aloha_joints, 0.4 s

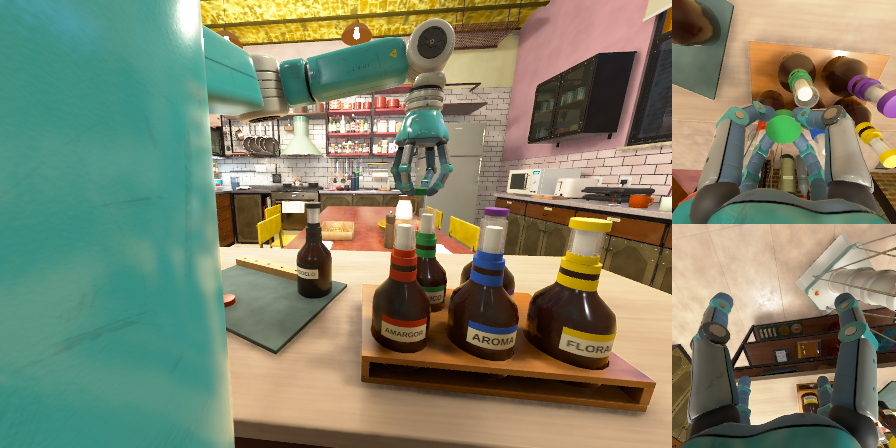R joints 81 87 -49 133 116 -99 -21, 306 -298 304, 0 0 -100, 0 100 0, 126, tips 0 -73 123, 72 0 123, 0 72 123, -72 0 123. L joints 84 76 -65 99 -78 97 54, 460 352 274, 0 0 -100, 98 21 0, 30, tips 0 21 121, 22 0 122, 0 -22 122, -22 0 122. Torso joints 447. Base. Head 59 12. Camera 125 80 294, 51 84 -20, 86 -52 0
[1.460, 1.334, -1.135, 1.726, -1.353, 1.701, 0.946, 0.24, 0.000, 0.021, 0.121, 0.022, 0.000, 0.122, 0.000, -0.022, 0.122, -0.022, 0.000, 0.122, 1.406, 1.518, -0.852, 2.317, 2.031, -1.727, -0.375, 1.00, 0.000, -0.073, 0.123, 0.072, 0.000, 0.123, 0.000, 0.072, 0.123, -0.072, 0.000, 0.123, 0.447, 0.000, 0.000, 0.000, 1.028, 0.202]

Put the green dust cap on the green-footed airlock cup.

[1.457, 1.242, -1.154, 1.660, -1.395, 1.681, 0.959, 0.12, 0.000, -0.008, 0.102, -0.018, 0.000, 0.090, 0.000, 0.018, 0.089, 0.019, 0.000, 0.089, 1.406, 1.517, -0.852, 2.316, 2.032, -1.728, -0.375, 1.00, 0.000, -0.073, 0.123, 0.072, 0.000, 0.123, 0.000, 0.072, 0.123, -0.072, 0.000, 0.123, 0.447, 0.000, 0.000, 0.000, 1.028, 0.202]
